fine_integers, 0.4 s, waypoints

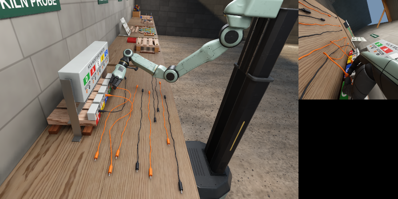R 745 -49 75, 43 18 -89, -1 98 20, 1, tips 22 41 129, 25 68 131, 8 54 75, -14 52 67. Base. Camera 535 939 622, -3 -85 -53, -100 0 6
74487,-4932,7484,521,26891,2682,133,2250,4070,12923,2451,6832,13064,806,5395,7532,-1355,5188,6668,0,0,0

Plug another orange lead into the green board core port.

75404,-4819,7445,-196,26657,2427,55,2350,4870,12523,2551,6232,12764,804,5374,7596,-1355,5188,6768,9,0,0
